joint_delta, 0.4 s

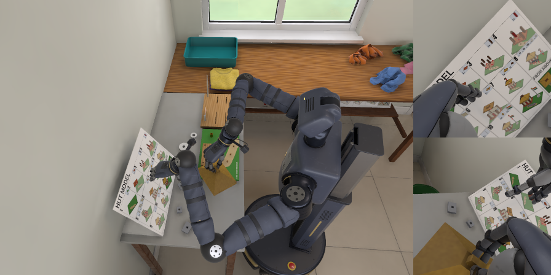R joints 101 14 -85 112 75 -68 52, 412 114 206, 0 0 -100, 62 78 0, 7, tips 15 33 124, 23 56 125, 6 55 125, -10 42 56, -22 41 51. L joints 76 47 -48 105 59 -98 44, 574 243 243, 0 0 -100, -100 0 0, 96, tips 15 12 123, 21 -106 124, 4 -106 125, -13 -107 122, -28 -104 102. Torso joints 574. Base. Camera 201 717 1187, 24 -59 -77, -94 -33 -4

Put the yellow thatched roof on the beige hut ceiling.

R515605504539486429589493t501514496i499494498m499492496r500500500l500500500 L501500500500501499500500 T499 B500500500
